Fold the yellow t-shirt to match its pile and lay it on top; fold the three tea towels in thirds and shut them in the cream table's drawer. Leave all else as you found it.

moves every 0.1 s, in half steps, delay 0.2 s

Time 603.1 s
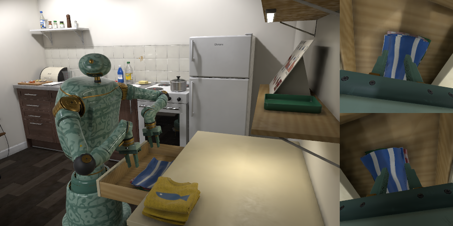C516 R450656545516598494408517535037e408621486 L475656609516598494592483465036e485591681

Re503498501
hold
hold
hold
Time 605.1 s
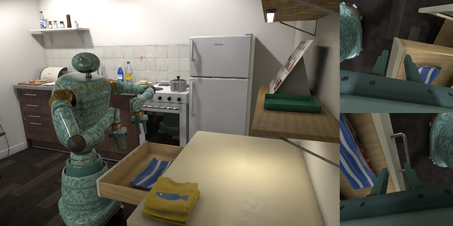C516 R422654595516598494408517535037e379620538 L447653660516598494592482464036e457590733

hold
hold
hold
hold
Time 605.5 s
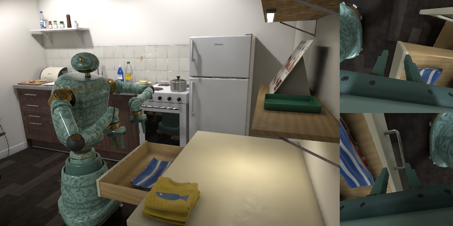C516 R421654597516598494408517535037e378620540 L446653661516598494592483464036e455590734

R475518503496500491500
R453538503493500481500
R453544503491500473500
R468538502490500469497
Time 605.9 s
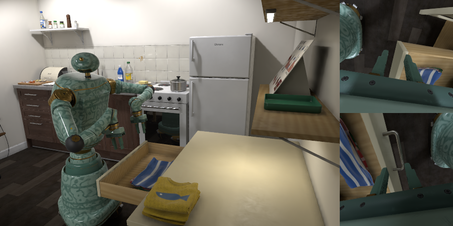C516 R417658597523597491409524535037e372624540 L446653661516598494592483464036e455590734

R479534502488500466500
R484532499487500464500
R490528498487500464500
R499526498487500464500
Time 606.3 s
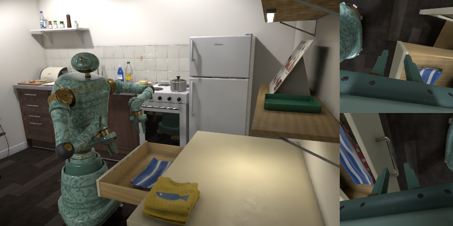C516 R411665598544588483418547532034e359632542 L446653661516598494592483464036e455590734

R505520497488500466500
R507516496488500466500
R507514496489500468500
R509514496490500469500
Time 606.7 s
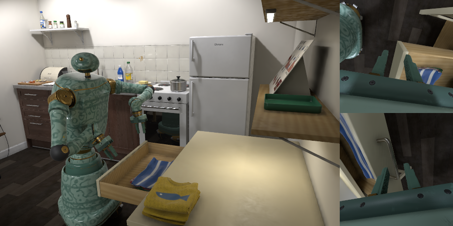C516 R411670597562574476430567527034e354633542 L446653661516598494592483464036e455590734

R515516495490500471500
R523520493489500474497e515500504
R532522489492500479500
R538522486497500488500
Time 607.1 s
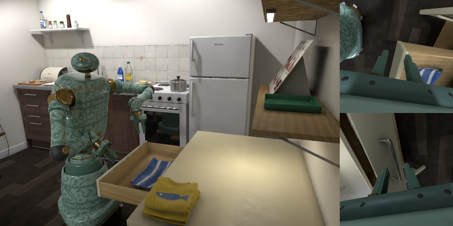C516 R415674596578555470449584519031e354634543 L446653661516598494592483464036e455590734

R535520485
R530516488499500498500
R515508495
hold
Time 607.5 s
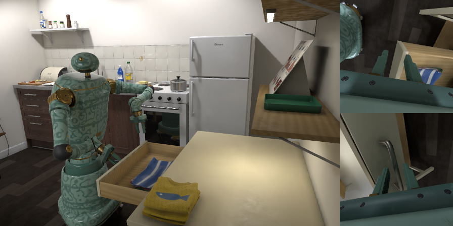C516 R422679593581550469453587518031e358633543 L446653661516598494592483464036e455590734

hold
R498500501500500500484
hold
hold
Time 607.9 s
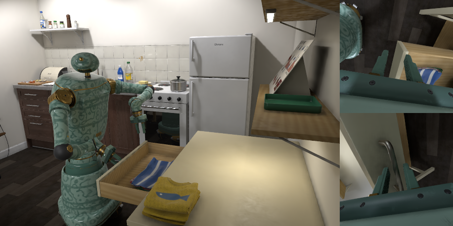C516 R423679593581550469454587518015e359633543 L446653661516598494592483464036e455590734

R500498500
R500498500500500500486
hold
hold
hold
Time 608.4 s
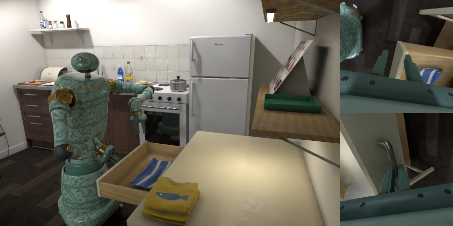C516 R423679593581550469453587518010e359633543 L446653661516598494592483464036e455590734

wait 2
R504498498
R509498496
R517498494
R524498490
R530498488
R534498488e523486493
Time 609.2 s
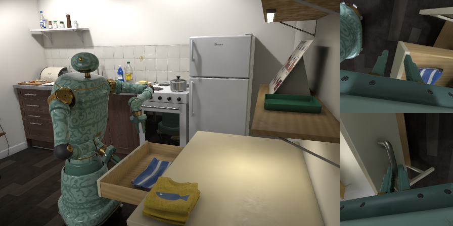C516 R425679592581550469453587518010e360632542 L446653661516598494592482464036e455590734

R539498485
R545498483
R548498481
R553498481
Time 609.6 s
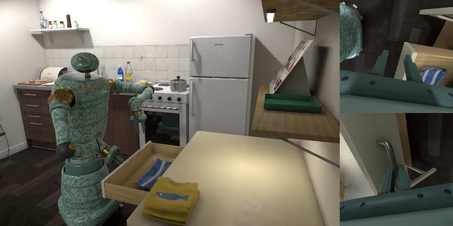C516 R432679589581550469453587518010e364630541 L446653661516598494592482464036e455590734

R557498479e532480498
R560498477e535478499
R562500476e533480499
R562500476
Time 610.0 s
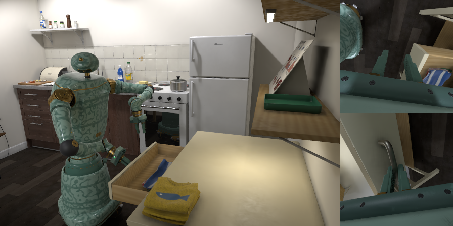C516 R443679585581550470453587517010e370626540 L446653661516598494592482464036e455590734

R565500477
R566500476
R568500476
R566500476e536480509
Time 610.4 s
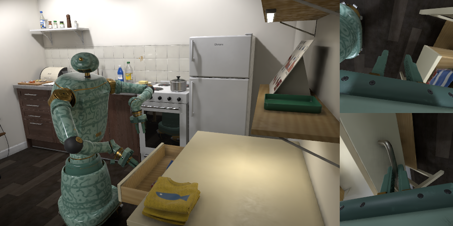C516 R455679580581550470453587517010e376622541 L446653661516598494592482464036e455590734

R566500476e537480511
R566500476e535482512
R563500478
R561500479
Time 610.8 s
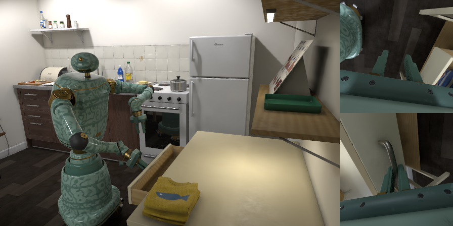C516 R467679576581550470453587517010e381619542 L446653661516598494592482464036e455590734

R561500479
R561500479
R555500480
R551500482e529488524
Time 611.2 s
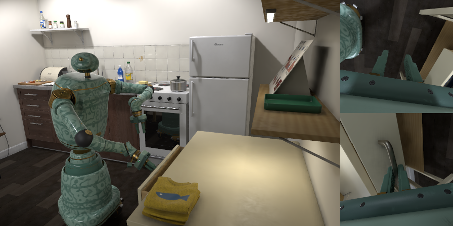C516 R481679570581550470453587517010e389616546 L446653661516598494592482464036e455590734

R548500483
R546500484
R542500486
R539500488
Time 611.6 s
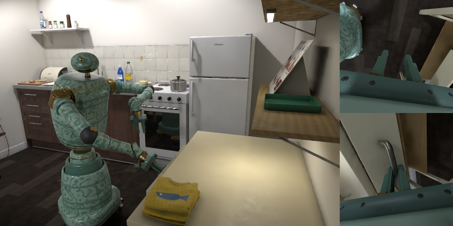C516 R491679567581550470453587517010e394614550 L446653661516598494592482464036e455590734

R533502490
R527502491
R523502493
R522500494
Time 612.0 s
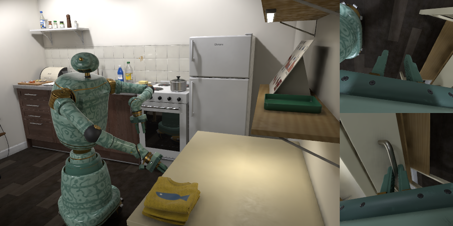C516 R497679564581550470453587517010e397613554 L446653661516598494592482464036e455590734

R520500495
R518500496
hold
hold
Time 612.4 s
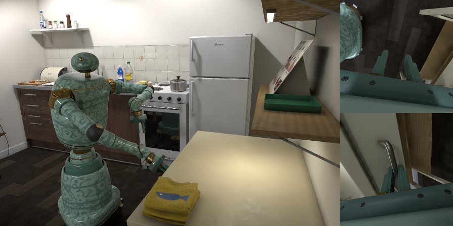C516 R501679563581550470453587517010e399613556 L446653661516598494592482464036e455590734

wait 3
R508500498
R514500497
R518500496
R516500497
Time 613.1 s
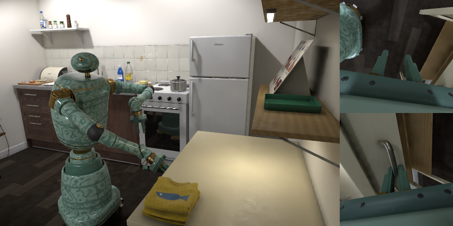C516 R502679563581550470453587517010e400613558 L446653661516598494592482464036e455590734

R514500497
R513500498
R511500499
R513500498
